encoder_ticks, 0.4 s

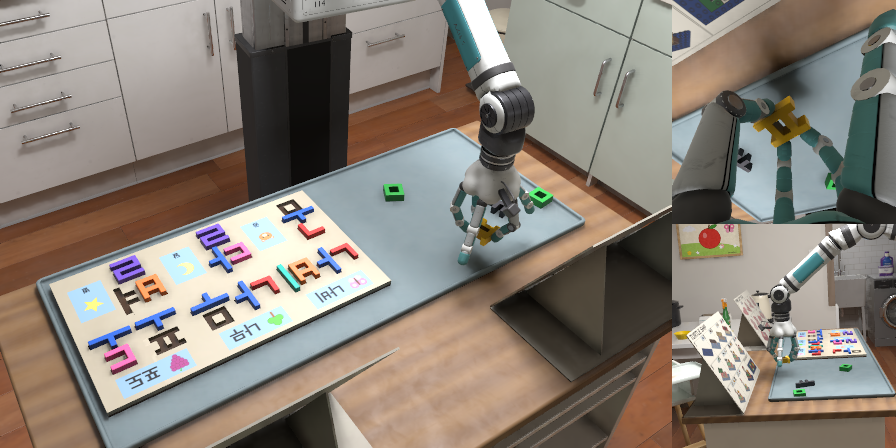R joints -1 67 62 0 51 164, 740 16 878, 0 0 -100, -95 -30 0, 41, tips 0 -30 147, 108 -35 134, 16 22 147, -16 23 147, -103 -34 137. Torso joints 785. Base. Camera 1476 -674 1698, -68 35 -65, 45 89 1
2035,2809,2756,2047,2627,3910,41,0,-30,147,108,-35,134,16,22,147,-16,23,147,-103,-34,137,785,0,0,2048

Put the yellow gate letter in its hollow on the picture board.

2038,2810,2754,2049,2627,3906,26,0,-26,145,108,-35,134,16,19,146,-16,20,146,-103,-34,137,785,7,-74,2048
